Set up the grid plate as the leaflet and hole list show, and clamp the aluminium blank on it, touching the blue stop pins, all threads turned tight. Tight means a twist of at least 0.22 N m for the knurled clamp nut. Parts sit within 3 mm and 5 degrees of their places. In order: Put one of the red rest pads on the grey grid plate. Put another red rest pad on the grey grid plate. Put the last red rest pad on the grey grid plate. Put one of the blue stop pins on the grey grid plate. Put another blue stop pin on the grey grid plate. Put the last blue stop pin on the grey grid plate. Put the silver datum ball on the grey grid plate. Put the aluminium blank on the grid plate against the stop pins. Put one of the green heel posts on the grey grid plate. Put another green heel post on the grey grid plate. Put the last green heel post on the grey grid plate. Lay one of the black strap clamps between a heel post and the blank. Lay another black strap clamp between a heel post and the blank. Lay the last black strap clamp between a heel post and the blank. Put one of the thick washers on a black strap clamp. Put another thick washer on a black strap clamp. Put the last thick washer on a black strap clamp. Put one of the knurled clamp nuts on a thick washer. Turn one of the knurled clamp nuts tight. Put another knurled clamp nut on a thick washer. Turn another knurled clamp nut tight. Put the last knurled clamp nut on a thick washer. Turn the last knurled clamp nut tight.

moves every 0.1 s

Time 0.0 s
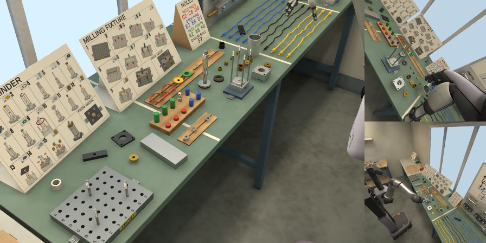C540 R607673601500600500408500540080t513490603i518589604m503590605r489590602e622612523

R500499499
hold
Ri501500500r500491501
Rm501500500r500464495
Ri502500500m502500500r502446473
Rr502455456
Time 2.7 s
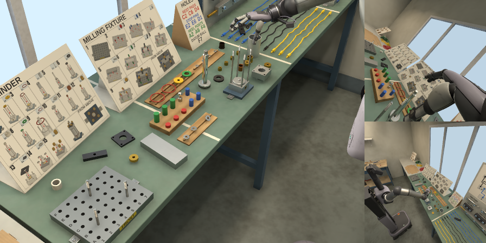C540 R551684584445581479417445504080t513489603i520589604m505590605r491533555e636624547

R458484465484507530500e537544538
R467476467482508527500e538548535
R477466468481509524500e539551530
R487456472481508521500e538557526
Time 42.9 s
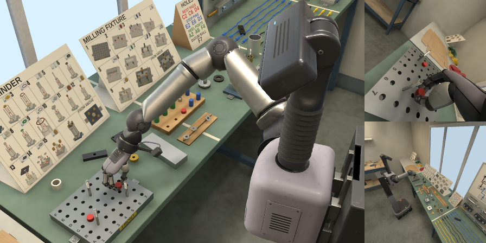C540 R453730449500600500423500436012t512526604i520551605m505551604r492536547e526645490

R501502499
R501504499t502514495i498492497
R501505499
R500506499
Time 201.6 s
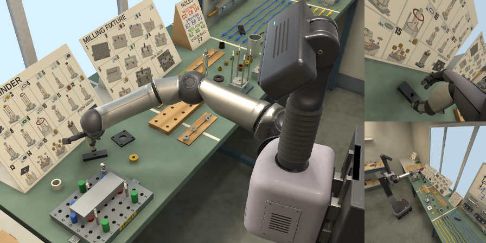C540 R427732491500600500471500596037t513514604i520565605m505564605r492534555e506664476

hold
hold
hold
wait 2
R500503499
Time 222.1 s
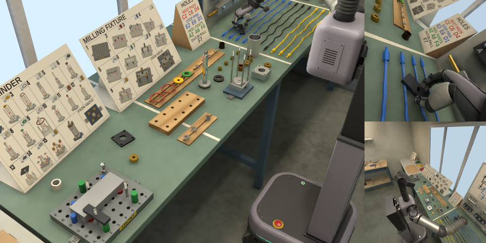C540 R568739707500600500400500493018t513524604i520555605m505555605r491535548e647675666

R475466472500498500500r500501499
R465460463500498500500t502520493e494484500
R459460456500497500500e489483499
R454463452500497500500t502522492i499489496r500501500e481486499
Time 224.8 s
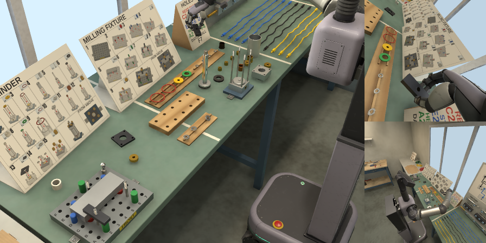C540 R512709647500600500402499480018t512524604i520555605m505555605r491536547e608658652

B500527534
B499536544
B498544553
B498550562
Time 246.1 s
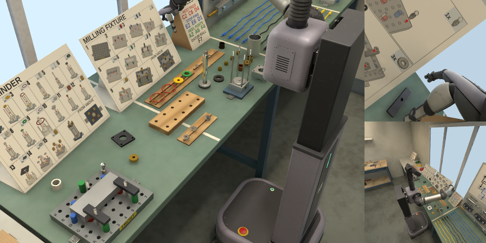C540 R479718663500600500413500549080t513490603i520589604m505590605r491534555e572654643

R501508499505500497500
R501518498506500496500
R501528498506500496500e490509496
R501537498e490514497
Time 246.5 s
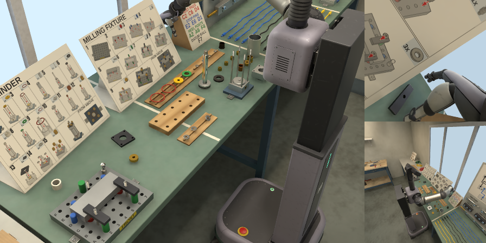C540 R480726663504600507413501549080t513490603i520589604m505590605r491534555e569656641

R501541499503501499500e489518498
R500540499e491521499
R500536499501500500500e492519498
R500526499
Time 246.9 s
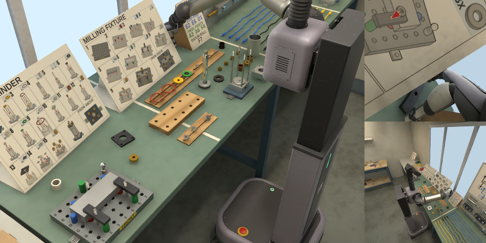C540 R480738664505600508413500549080t513490603i520589604m505590605r491534555e566661641

R501516499
R500507499
hold
hold
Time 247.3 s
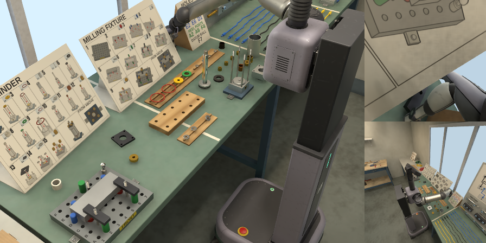C540 R480741664505600508413500549080t513490603i520589604m505590605r491534555e565663641

Rt500508501i500494501m500496500
Rt500509501i500493501m500495500
Ri500493501
Rt500501500i499500500m500495500
Rm500495500
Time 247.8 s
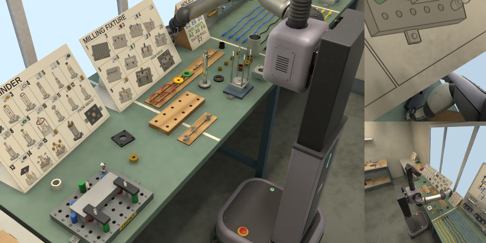C540 R480741664505600508413500549077t513495604i520585605m505585605r491534555e565663640

Rt500509501i499495501m500498500
Rt500524501i500487502m500492500r500500498
Rt501538498i499482502m500486500
Rt502539497i499481502m500483500r500500497
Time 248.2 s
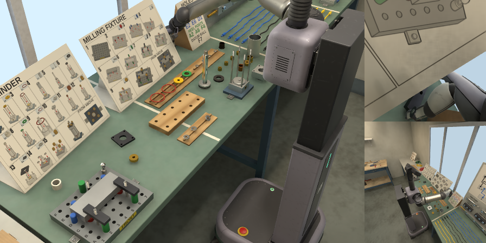C540 R480741664505600508413500549074t512497604i520584605m505584605r491534554e565663640

Rt502536498
Rt502534498m499484500r500500498
Rt502535497r500500498
Rt503538496i499480501m499482499r500500498
Rt503539496m500482499r500500498
Ri499479501r500501498
R500498498r500501498
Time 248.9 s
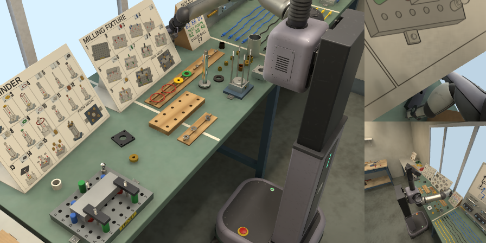C540 R480741664505600508413500549074t513498604i520584605m505584605r491534550e565663640

R500495498r500501498
R501489498
R501480499
R501470499r500501499
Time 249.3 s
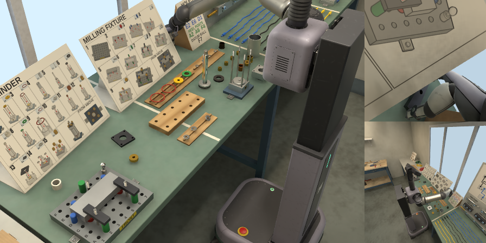C540 R480738664505600508413500549074t513498604i520584605m506584605r491535548e566662641

R500461499
R500456499498500501500
R501454499496500502500e514484505
R501458499495500503500e514488506
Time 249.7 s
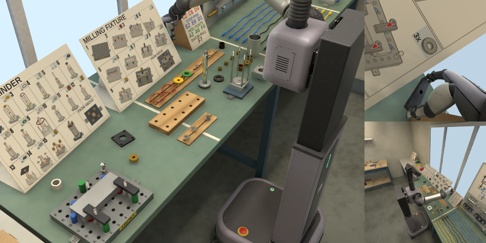C540 R480725664504600506413500549074t513498604i520584605m506584605r491536547e569655641

R501466499495500503500
R501477499495500503500
R500486499
R500493499
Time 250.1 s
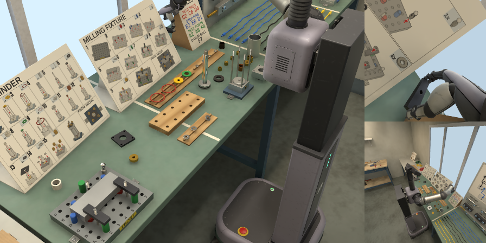C540 R480717664500600500413500549074t513498604i520584605m506584605r491536547e573653643

hold
hold
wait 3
R501491497
R502481496
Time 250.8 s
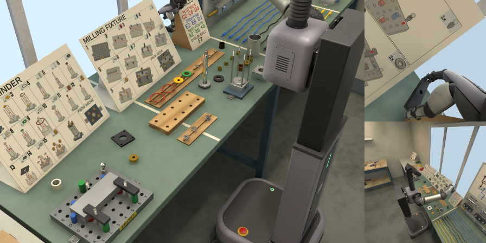C540 R480716664500600500413500549074t513498604i520584605m506584605r491536547e573653643

R505463492
R508447488501501500500
R512433483e518470496
R514426480500502500500e519469495
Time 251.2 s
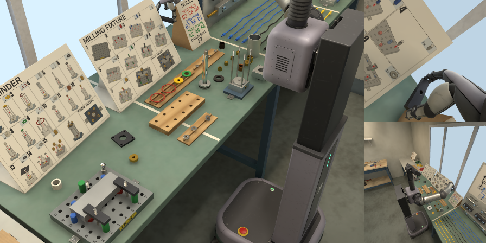C540 R482701661500600501413500549074t513498604i520584605m506584605r491536547e577645642

R515424478e519470493
R516427476500502500500e517470490
R519443473500502500500
R521464469500502500500
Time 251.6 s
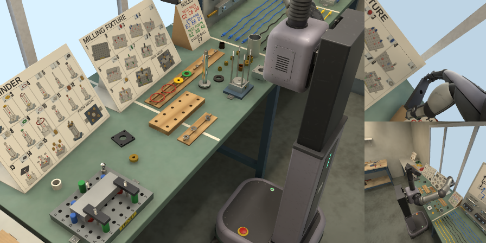C540 R487678654500600500414500551074t513498604i520584605m506584605r491536547e583635640

R523495467500503500500
R523520467
R520530472500502499500
R514527479e509501504
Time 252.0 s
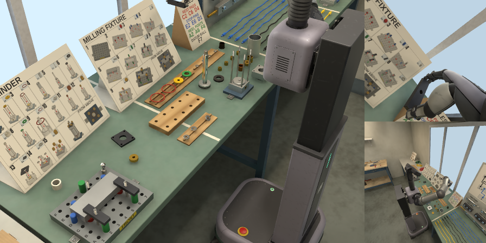C540 R495680644500600501416500554074t513498604i520584605m506584605r491536547e590631639

R508516487
R504508493
hold
hold
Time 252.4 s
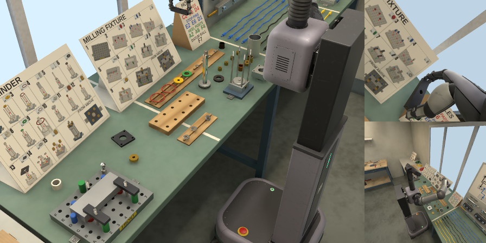C540 R497685641500600500416500554074t513498604i520584605m506584605r491536547e591632640

Rt504538496i498479501
hold
hold
B499501500
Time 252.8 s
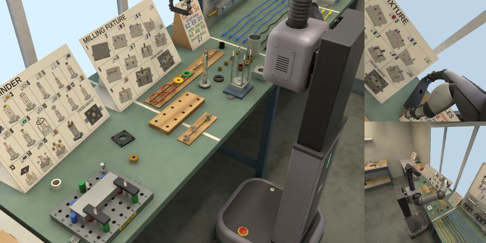C540 R497685641501600500416500554074t515498604i519584605m505584605r491536547e591632640

B498505500
Rt500537497i499479502 B496510500
B494516500
B491521500
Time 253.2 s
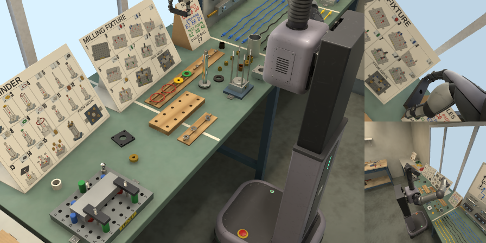C540 R496685637501600500416500554074t514498604i519584605m505584605r491536547e590632636

B489527500
Rt500538496 B487531500
R500498498 B485536500
B483540500
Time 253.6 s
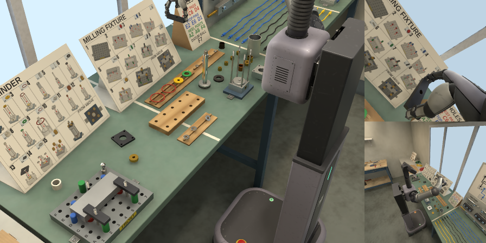C540 R493685623501600500416500554074t513498604i519584605m505584605r491536547e587632622

B482545500
B480549500
B479552500
B477555500
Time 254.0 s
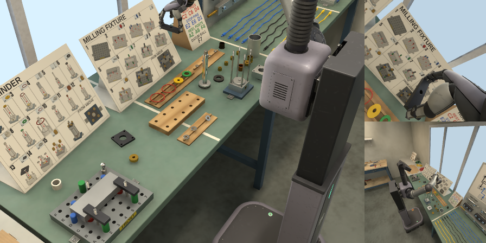C540 R488685601501600500416500554074t513498604i519584605m505584605r491536547e582632600

B476558500
B475561500
B474563500
B473565500
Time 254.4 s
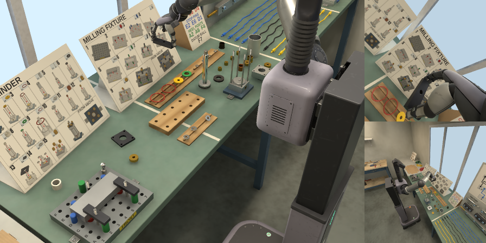C540 R482685573501600500416500554074t513498604i519584605m505584605r491536547e576632572

B472567500
B472568500
B472568500
B472568500
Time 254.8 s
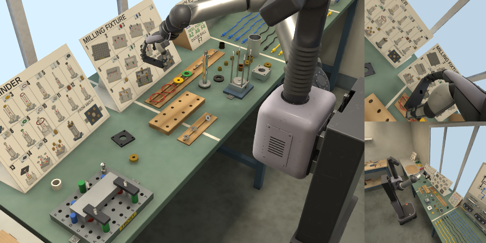C540 R475685541501600500416500554074t513498604i519584605m505584605r491536547e569632541

B472568500
B472567500
B473566500
B473565500
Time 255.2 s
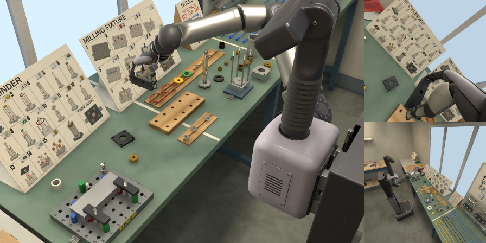C540 R468685510501600500416500554074t513498604i519584605m505584605r491536547e562632510

B474563500
B475560500
B477557500
B478554500
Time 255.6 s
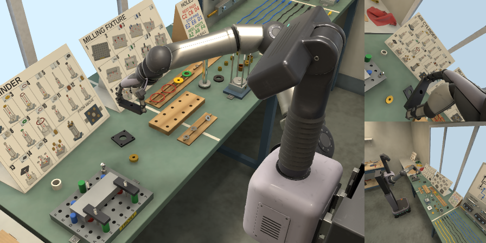C540 R462685482501600501416500554074t513498604i519584605m505584605r491536547e556632482

B479550500
B480546500
B482543500
B484539500
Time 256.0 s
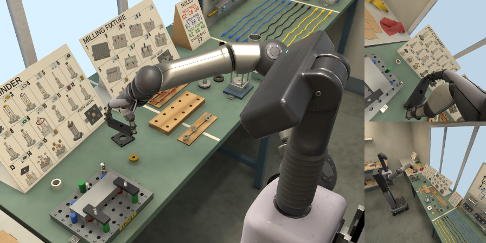C540 R458685460501600500416500554074t513498604i519584605m505584605r491536547e552632460

B486534500
B488529500
B491524500
B493518500
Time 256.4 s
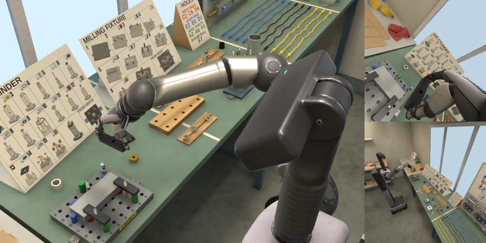C540 R454685446501600501416500554074t513498604i519584605m505584605r491536547e548632446

B494513500
B496508500
hold
hold
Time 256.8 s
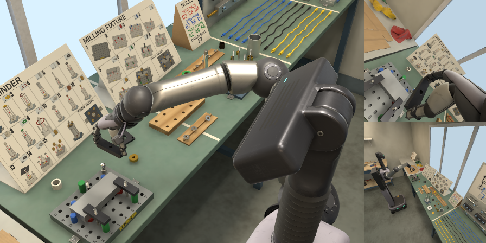C540 R454684442501600501416500554074t513498604i519584605m505584605r491536547e548632442

hold
hold
hold
R499499498
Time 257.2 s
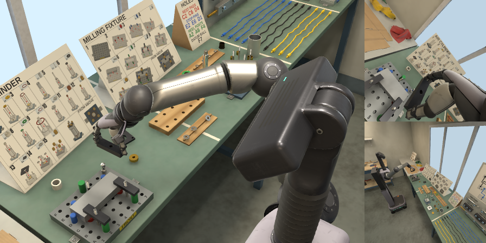C540 R454685442501600500416500554074t513498604i519584605m505584605r491536547e548632442

R495504499
R489511501
R479524502500501501500
R470536503500502501500
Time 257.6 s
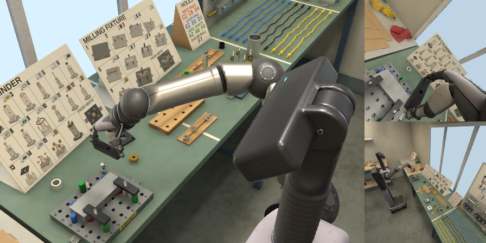C540 R450688443500600500416500554074t513498604i519584605m505584605r491536547e544633441

R463547504
R460552505500502500500t500538496i500479501e455528494
R463553504500502500500e457531494
R469549504e463531494
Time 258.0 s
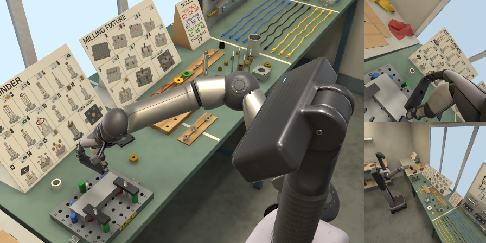C540 R438705445500600500417500556073t511498604i520584605m506584605r491536547e530641439

R479537502
R487525501
R495513499t503537497i498479502
R498505499
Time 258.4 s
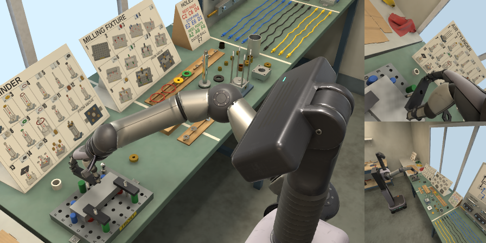C540 R432715445500600500418500557073t511498604i521584605m506584605r491536547e523647438

hold
Rt504537497
hold
hold
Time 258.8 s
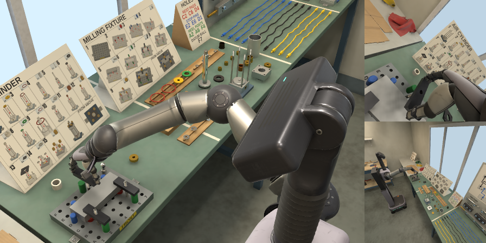C540 R432716446500600500418500557074t512497604i520584605m506584605r491536547e523647438

R501498498500501500500
hold
hold
hold
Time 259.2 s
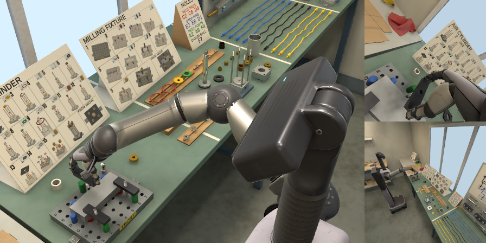C540 R432716445500600500418500558074t512497604i520584605m506584605r491536547e523647437

R500499499501500500500t504538496
R500499499502500500500
R500499498503501499500
R501499498504501498500
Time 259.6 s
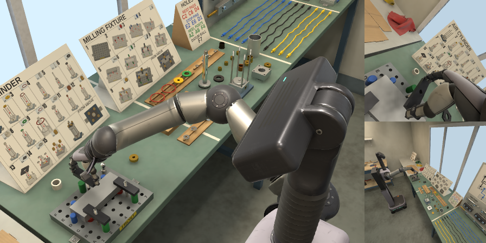C540 R432716445501600502418499558074t514498604i520584605m505584605r491536547e523647437

R501500498
R501500498503501498500
R501501498
R501502498t501537496
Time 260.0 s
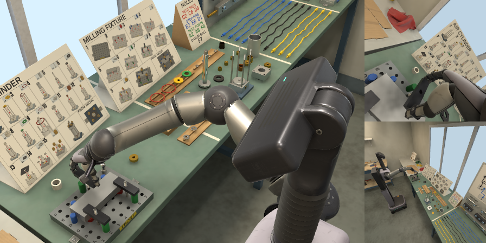C540 R432717445503600505419499559074t514498604i520584605m505584605r491536547e521647436

R500504499
R500505499
R500504499
R501503498
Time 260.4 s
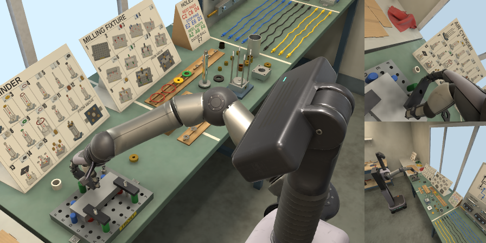C540 R432719445503600505419499559074t514498604i520584605m505584605r491536547e521647435

hold
R501500498t500537496
hold
hold
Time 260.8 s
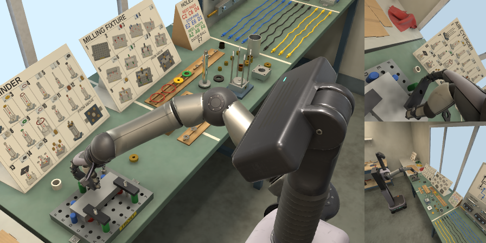C540 R432719445503600505419499559074t513498604i520584605m505584605r491536547e521647435

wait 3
R500500499
R500502499
R500506499
R501509499
